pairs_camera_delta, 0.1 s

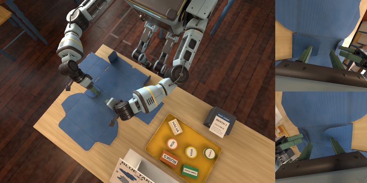R -249 3 958, 49 59 64, -64 -26 72, 60. L -152 80 932, -45 -5 89, -67 -64 -37, 60. Base. Camera 946, -2 -33 -94

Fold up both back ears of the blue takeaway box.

R: position x=+1 y=+2 z=+5 rotation rx=+0.2 ry=-0.1 rz=+0.0 | L: position x=-1 y=+1 z=+6 rotation rx=-0.1 ry=+0.0 rz=+0.0 | base forward=+0 left=+0 turn_left=+0.0
